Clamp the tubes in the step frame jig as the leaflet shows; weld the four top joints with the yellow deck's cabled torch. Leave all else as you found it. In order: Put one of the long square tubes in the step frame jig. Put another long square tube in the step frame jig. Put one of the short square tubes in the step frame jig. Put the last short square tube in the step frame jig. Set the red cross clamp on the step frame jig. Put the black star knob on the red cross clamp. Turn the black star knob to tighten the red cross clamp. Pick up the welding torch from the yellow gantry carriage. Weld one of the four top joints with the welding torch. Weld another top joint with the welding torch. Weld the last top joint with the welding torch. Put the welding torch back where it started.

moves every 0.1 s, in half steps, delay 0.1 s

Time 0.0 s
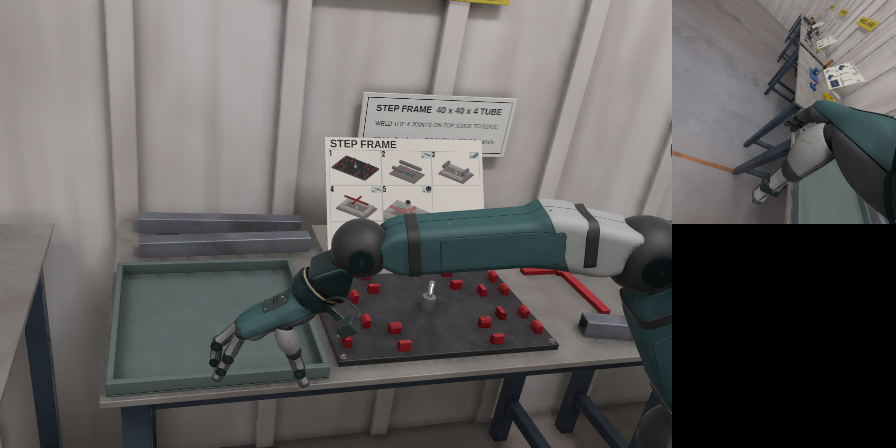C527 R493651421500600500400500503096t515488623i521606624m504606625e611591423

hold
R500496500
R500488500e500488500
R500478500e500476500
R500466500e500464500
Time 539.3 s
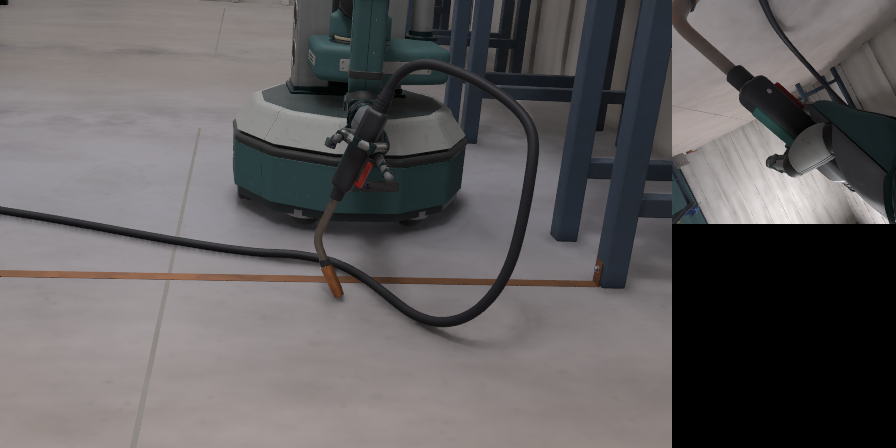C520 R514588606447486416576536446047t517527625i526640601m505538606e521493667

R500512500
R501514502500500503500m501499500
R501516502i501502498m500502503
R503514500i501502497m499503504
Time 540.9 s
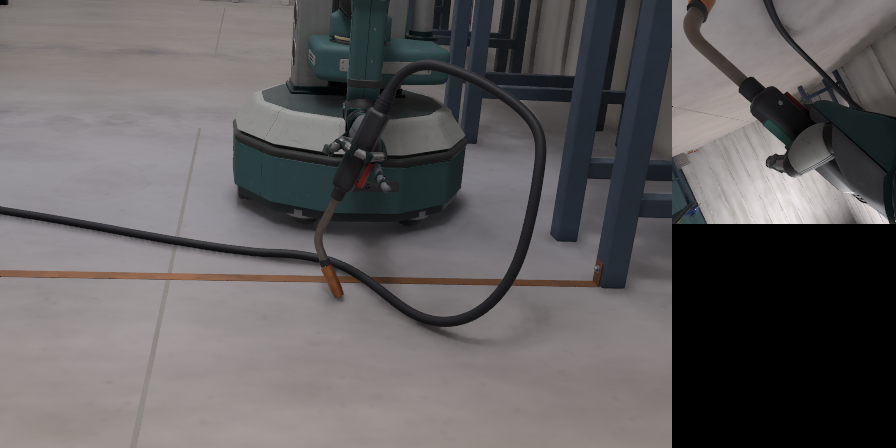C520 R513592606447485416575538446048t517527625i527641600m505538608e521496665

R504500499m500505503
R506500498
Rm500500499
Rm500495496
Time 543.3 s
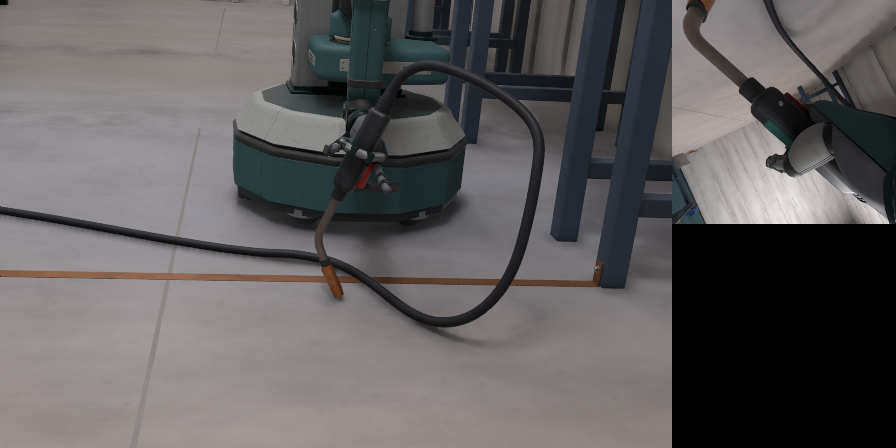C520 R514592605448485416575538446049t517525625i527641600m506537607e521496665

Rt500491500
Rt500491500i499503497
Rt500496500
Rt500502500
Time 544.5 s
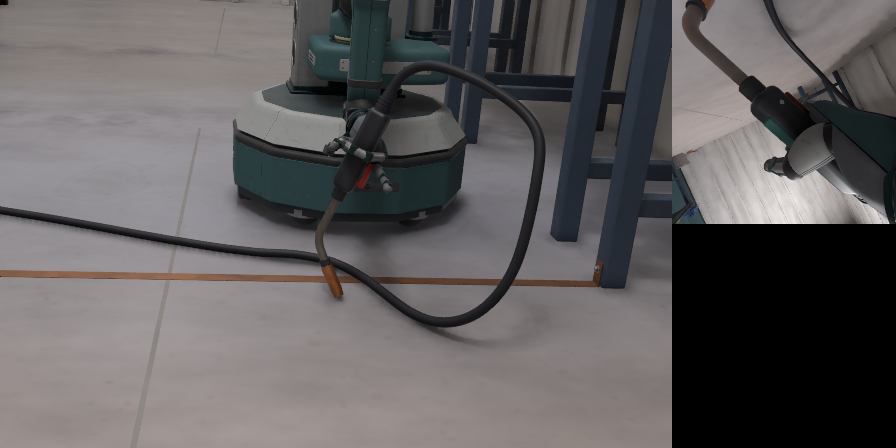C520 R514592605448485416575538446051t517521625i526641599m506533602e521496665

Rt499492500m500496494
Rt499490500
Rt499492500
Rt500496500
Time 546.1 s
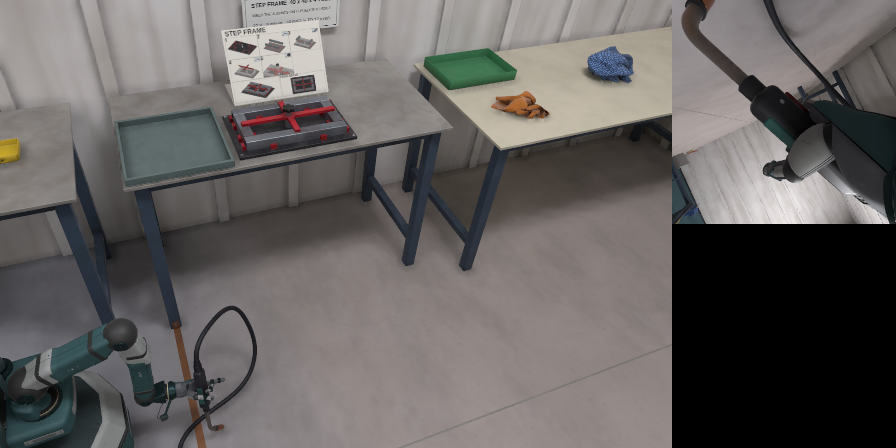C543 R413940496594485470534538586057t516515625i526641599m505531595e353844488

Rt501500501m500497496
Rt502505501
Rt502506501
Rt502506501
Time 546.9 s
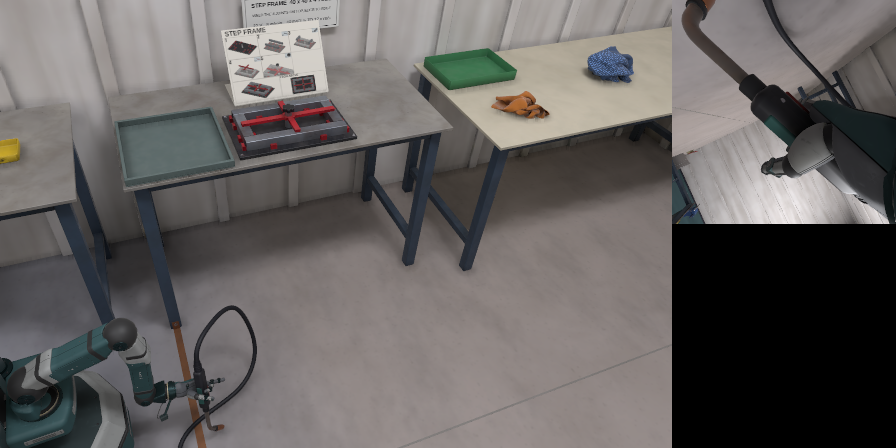C543 R413940496594485470534538586058t518513626i526641599m505531594e353844488

Rt499492499
Rt499493499
Rt501501499m500498495
Rt503508500m500497494
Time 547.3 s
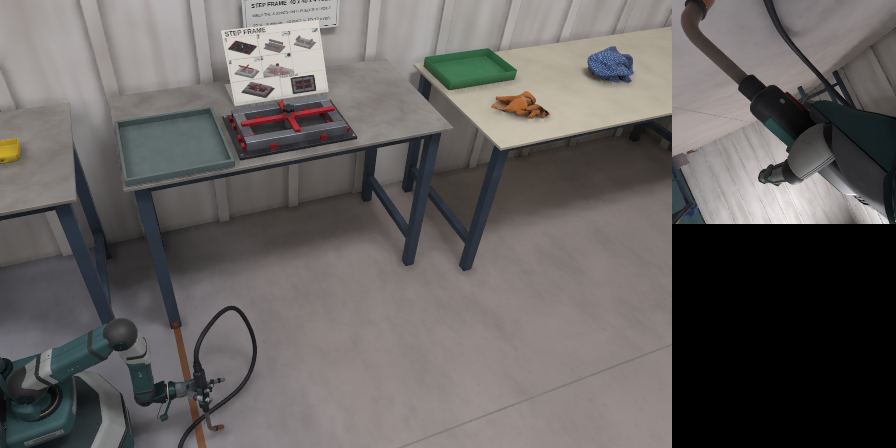C543 R413940496594485470534538586063t517508625i526641599m505530592e353844488

Rt505514500
hold
Rt503508500
Rt502505501
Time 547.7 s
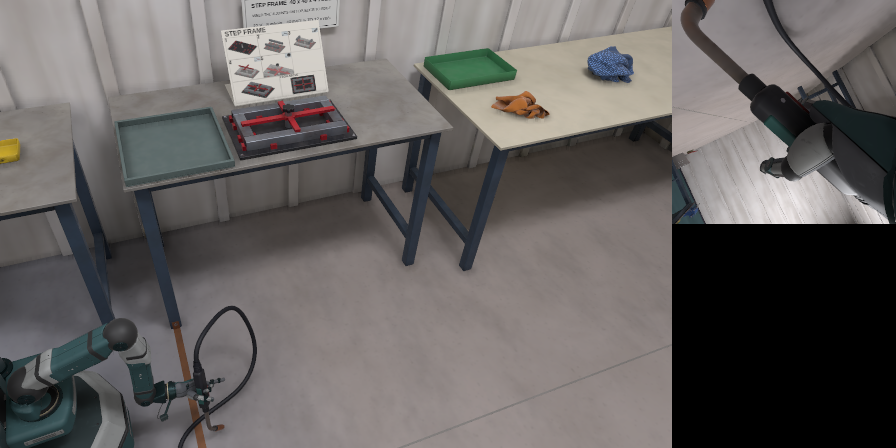C543 R413940496594485470534538586052t521519625i526641599m505530591e353844488

hold
hold
hold
hold
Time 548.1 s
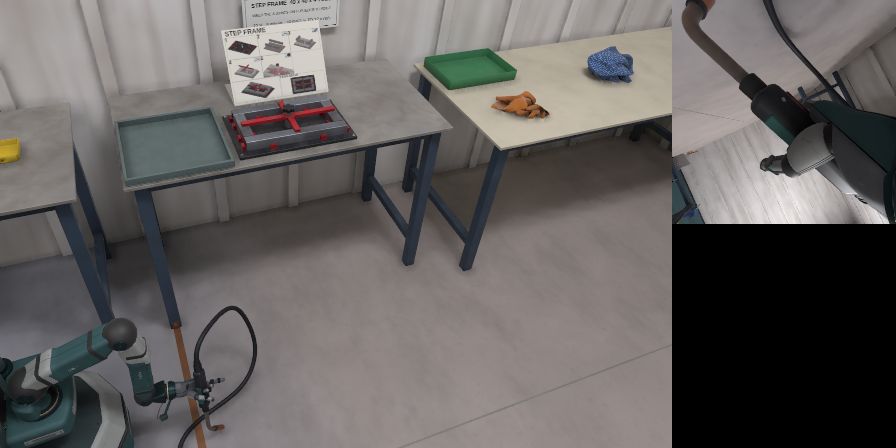C543 R413940496594486470534539586051t522520626i526641599m505530591e353844488

hold
hold
hold
hold
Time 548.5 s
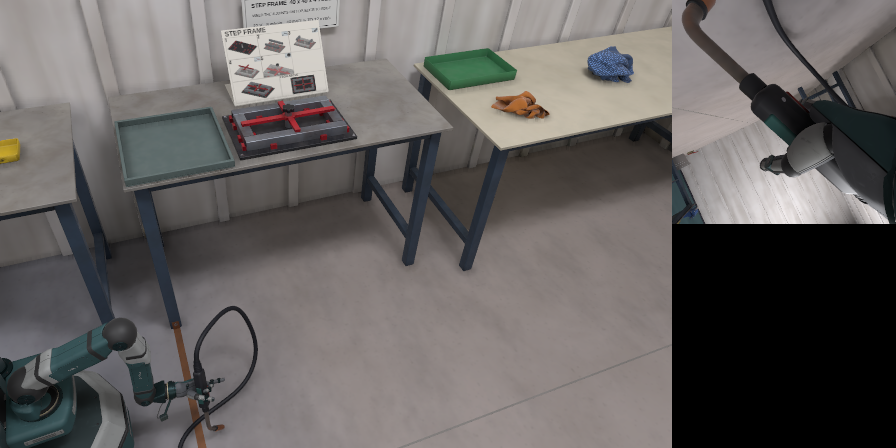C543 R413940496594486470534539586051t522520626i526641599m505530591e353844488

hold
hold
Rt499493499m500501498
Rm500497494
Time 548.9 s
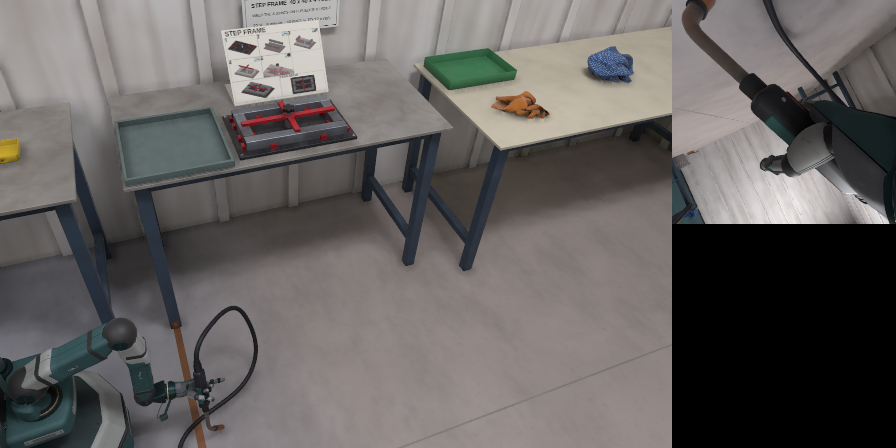C543 R413940496594486470534539586053t522519626i526641599m505531591e353844488

Rt499493499
Rt499492499m500497495
Rt499493500
Rt499498501m500498496
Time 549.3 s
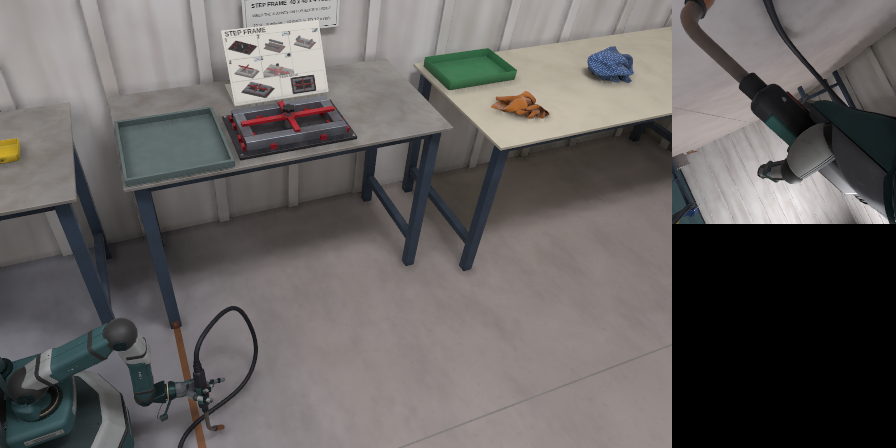C543 R413940496594485470534538586063t520508625i526641599m505530588e353844488

Rt500506501m500498495
hold
R499498503
Rt501505500
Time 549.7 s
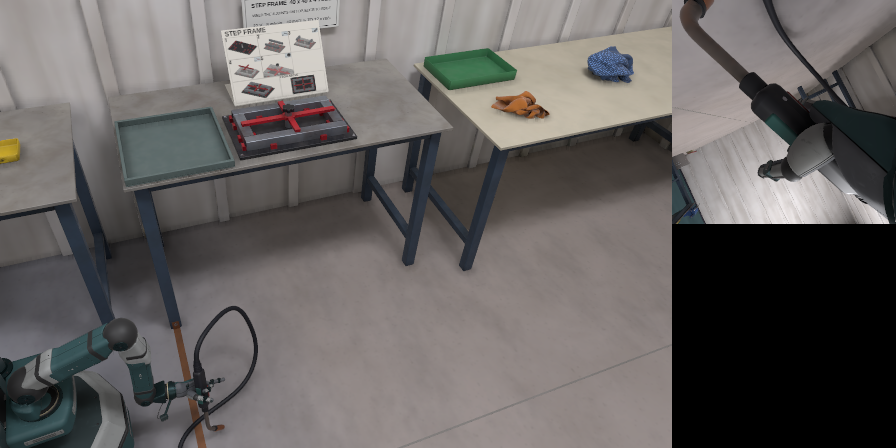C543 R413940496594485470534538586058t521513626i526641599m505530587e353844488

Rt501505499m500498495
hold
R499496503
R501484502t500498500
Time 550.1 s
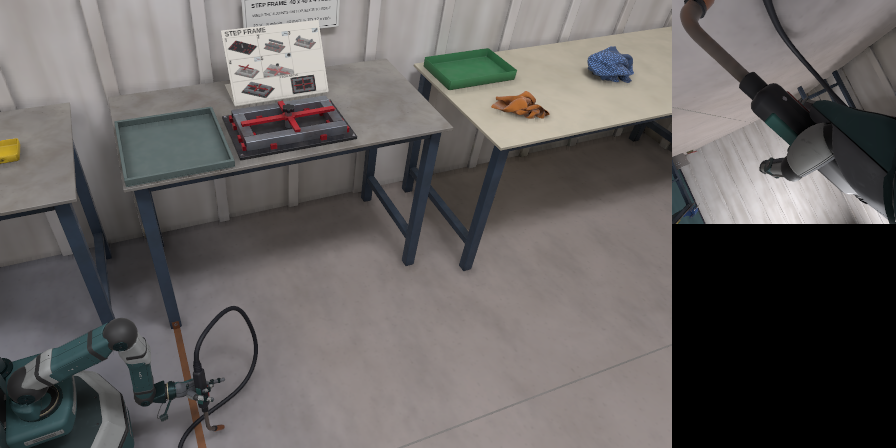C543 R413940496594485470534538586053t522518625i526641599m505530586e353844488

R502472499503500503500t500499501m500498495
R502462499507502506500
R501456502512502508500t500501501m500499498
R500454504518502512500
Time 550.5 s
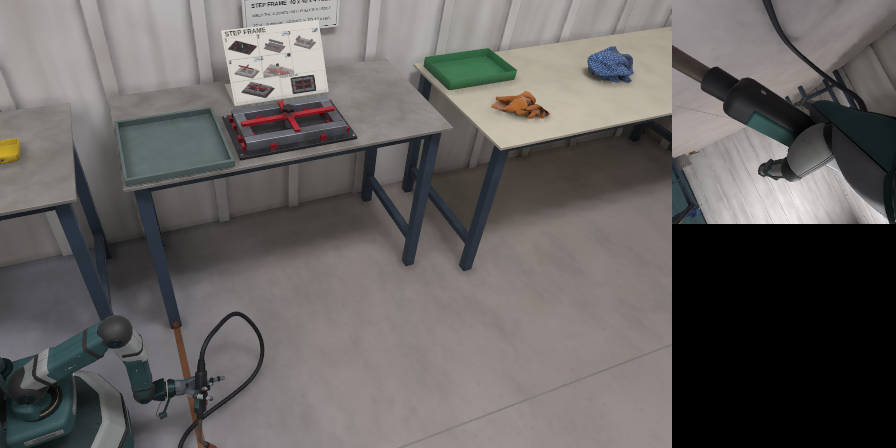C543 R413933495594490468533537587059t521512626i526641599m505531585e349837487

R501450506525504517500
R499448507531506521500t500504501
R498448505534508522500t500503500
R500450504534508522500m500499499
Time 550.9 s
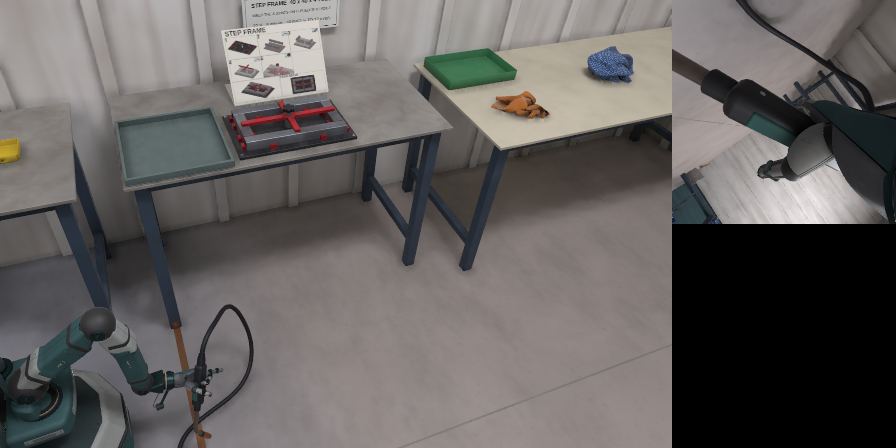C543 R413925495593506465532527591060t520512626i526641599m505531585e339823484

R501454506534510522500
R499458507535510524500
R498458505536512521500
R500458504535512520500
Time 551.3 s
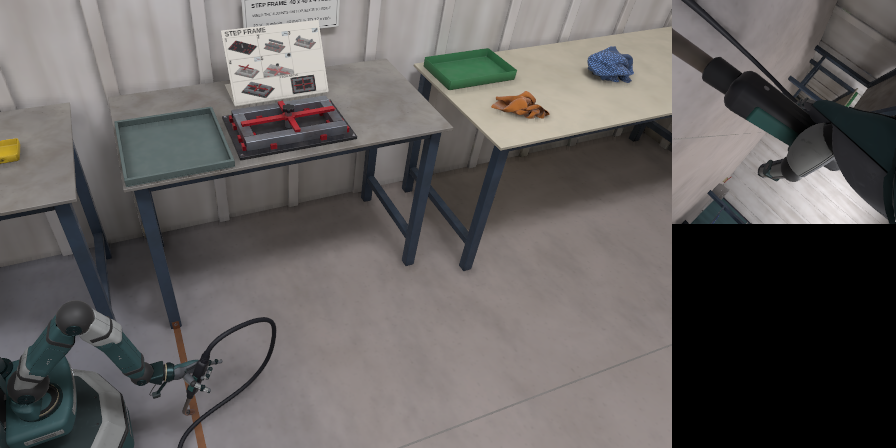C543 R413918495588528462536513592060t521512626i526641599m505533587e327813480

R501462506533514520500
R500462504533514520500
R500460504530514519500
R502462504530514518500
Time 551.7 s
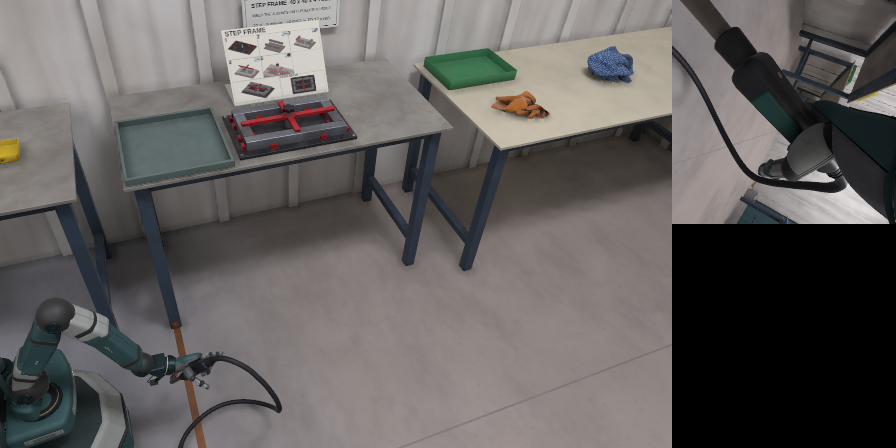C543 R413911496577552462545498589058t521514626i526641599m505532589e317807477

R501464502530516518500
R501466502528516518500
R501464502527516517500m500499498
R502466499527518517500i499500501
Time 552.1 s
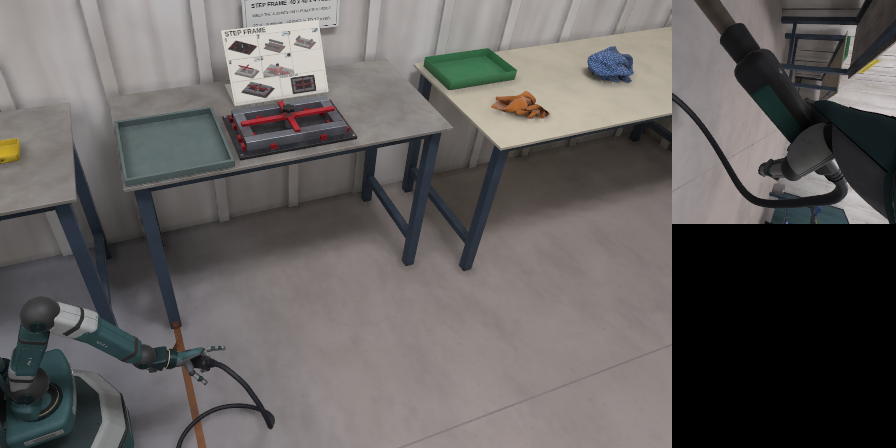C543 R413906496566566465555488582058t521514626i526641599m505532589e310803475

R501468497525518517500
R503468497525518517500
R503470497525520517500
R503470497525522517500
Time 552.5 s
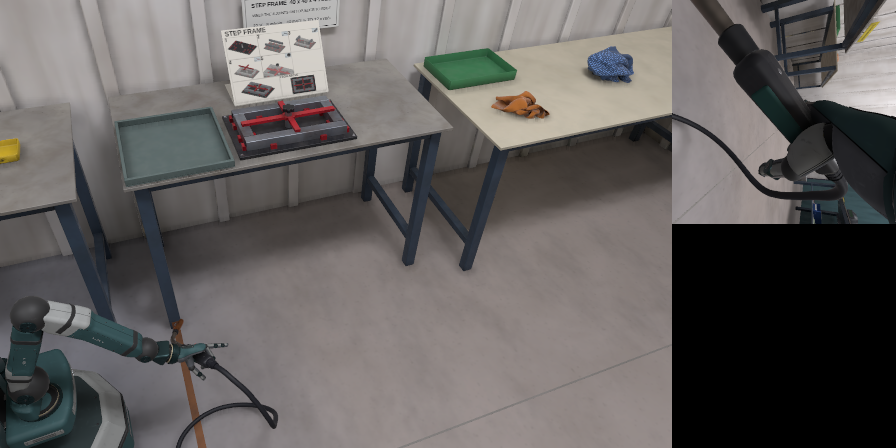C543 R413901496552580471568482571058t521514626i526641600m505532589e305802473

R502472495524522516500
R502472495524522516500
R504470494522522516500
R504472494522522516500
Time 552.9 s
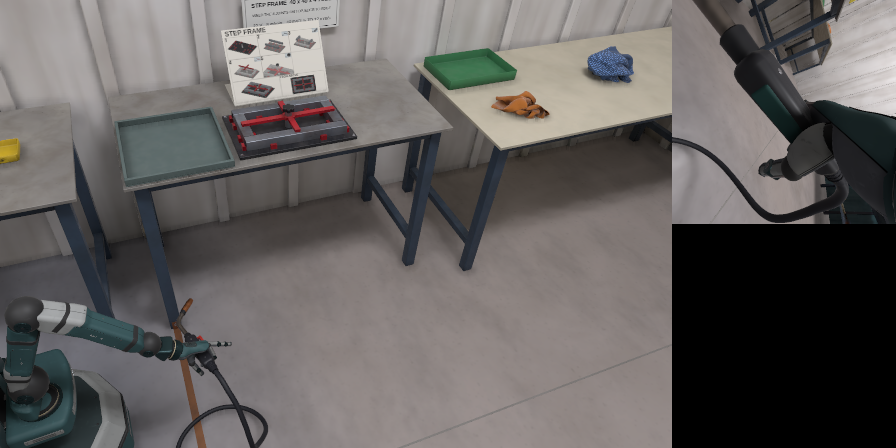C543 R413897496537591479580480556058t521514626i526641600m505532590e303801473

R504474494522524515500
R503476492522524515500
R503478492520524515500
R503478492520526515500
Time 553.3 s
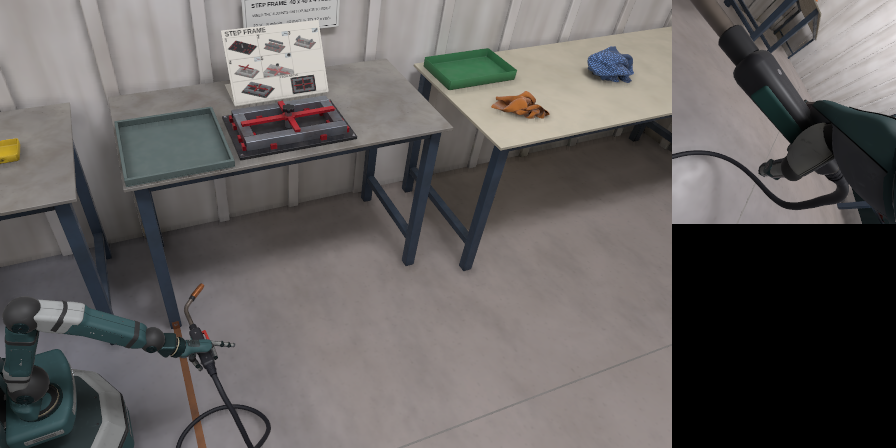C543 R414893497521597491592483537058t521514626i526641600m505532590e303801472

R502480490519526513500
R502482490519526513500
R504482489519528513500
R502482490517526514500
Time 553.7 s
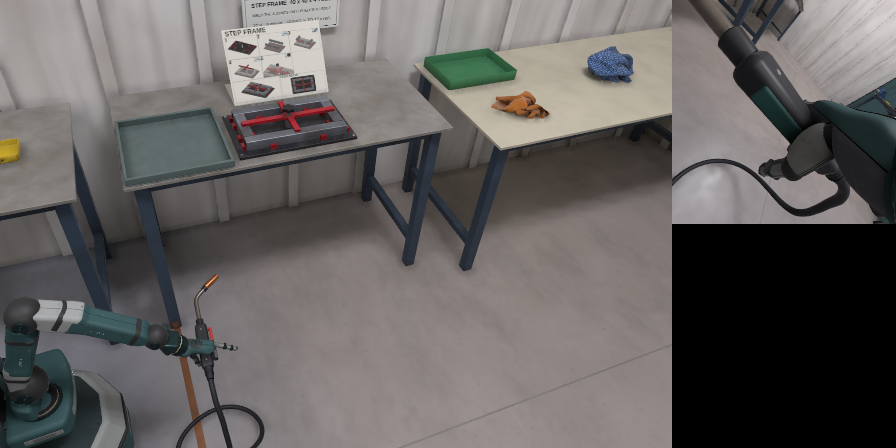C543 R414891497511599502598489519058t521514626i526641600m505532590e303801472

R502482490516524511500
R502486490510520509500
R501490488507514506500
R500492491502508504500
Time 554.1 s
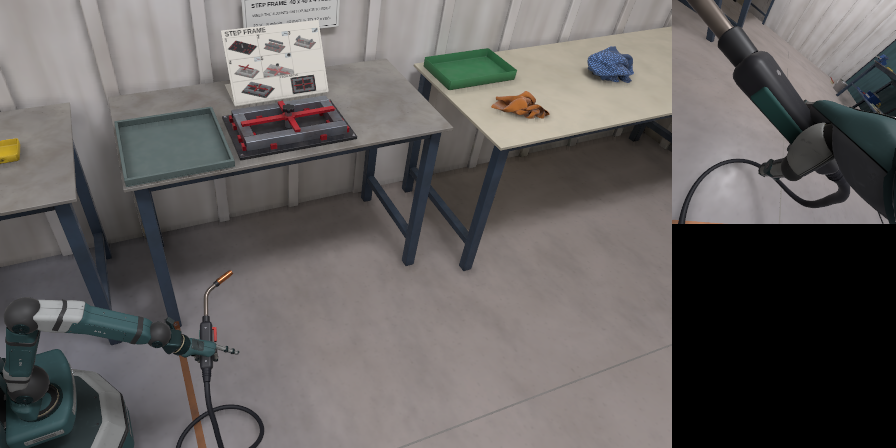C543 R414889497504599511600495504058t521514626i526641600m505532590e304801472

hold
hold
hold
hold
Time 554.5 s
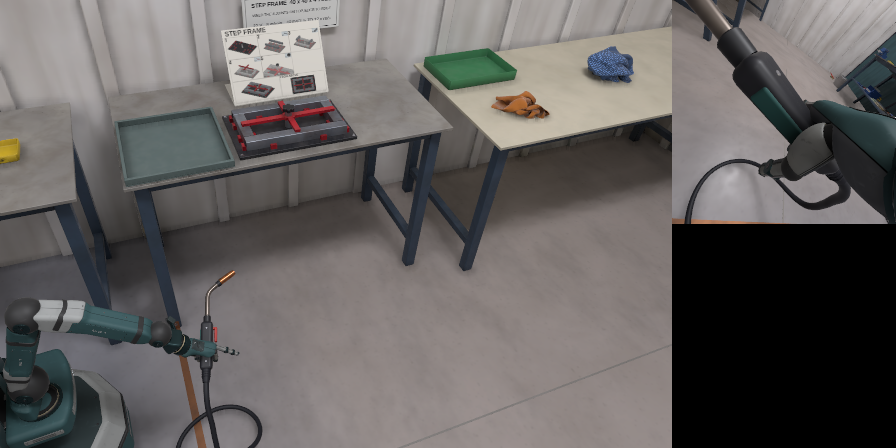C543 R414889497504599512600496504058t521514626i526641600m505532590e304801472

hold
R501492487
R500492485
hold
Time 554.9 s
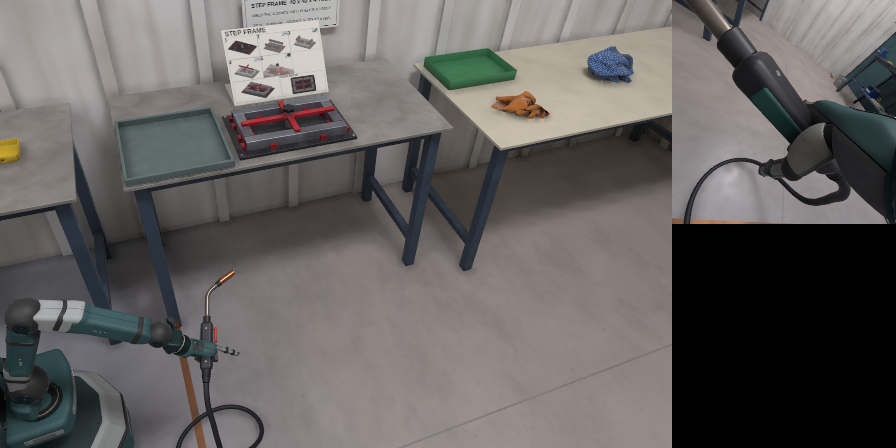C543 R414889496504599511600496503058t521514626i526641600m505532590e304801472

hold
hold
hold
R500496491500506500500
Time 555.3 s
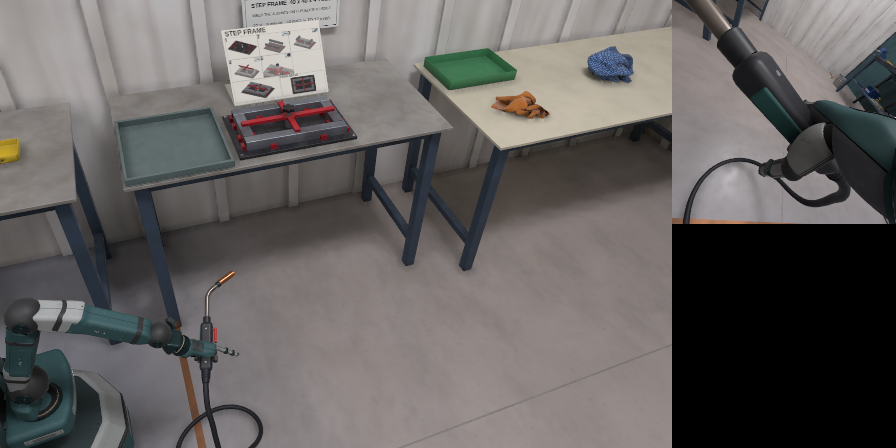C543 R413889496504599511600496503058t521514626i526641600m505532590e304801471

R500496491504512500500
R500496489511518500500
R500496489513524501500
R499498487518526501500
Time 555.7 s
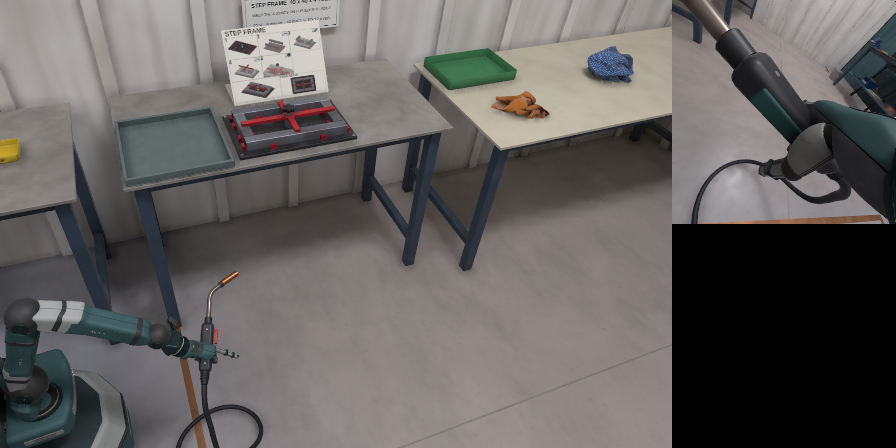C543 R413889496505598519600496492058t520514626i526641600m505532590e303801471

R499500487518528501500
R499500487521530502500
R499500487521530502500
R501498487520530500500
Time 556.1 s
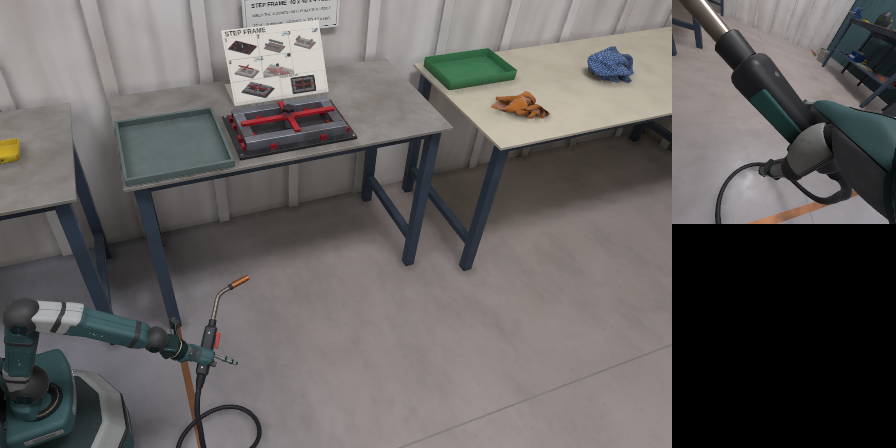C543 R413890496509594534596501472058t520514626i526641600m505532590e303801471

R499498487520528500500
R499500487519528503500
R499500487518526501500
R499500487513520501500
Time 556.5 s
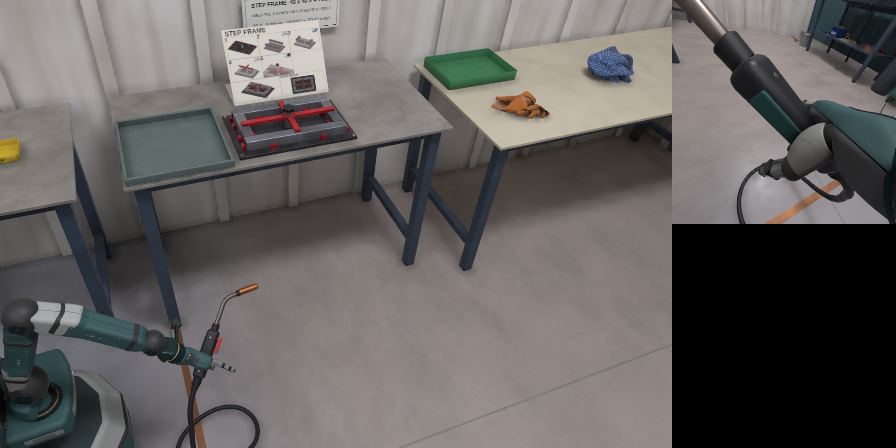C543 R413891496517587547588508454058t520514626i526641600m505532590e302801471

R500498489507514501500
hold
hold
hold
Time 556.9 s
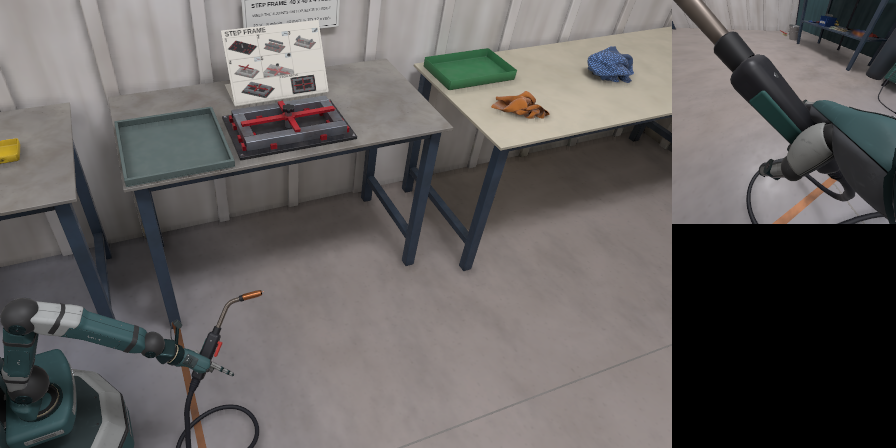C543 R414892496518585549586510451058t520514626i526641600m505533590e302801471

hold
R499492492
R499488492
R500482491e497486499
